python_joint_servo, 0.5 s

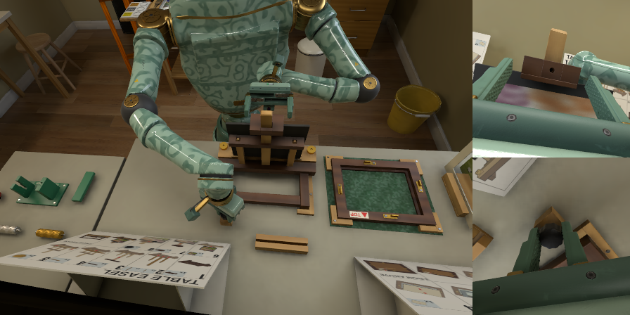R joints 90 14 -85 59 114 -106 -58, 610 -112 895, 0 -1 -100, -69 -72 1, 28. L joints 68 29 -90 142 -6 -112 115, 448 41 1111, 94 -25 23, -25 -97 0, 97. Torso joints 292. Base. Camera 912 -67 1584, -58 1 -81, 13 99 -8
right.servo_j([1.563, 0.249, -1.481, 1.026, 1.985, -1.857, -1.014])
right.gripper.move(0.028)
left.servo_j([1.191, 0.513, -1.577, 2.472, -0.113, -1.961, 2.009])
left.gripper.move(0.097)
torso.move(0.292)
base.move(0.000, 0.000, 0.000)

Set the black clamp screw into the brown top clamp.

right.servo_j([1.726, 0.395, -1.540, 1.410, 1.979, -1.952, -0.862])
right.gripper.move(0.000)
left.servo_j([1.190, 0.514, -1.579, 2.471, -0.115, -1.960, 2.011])
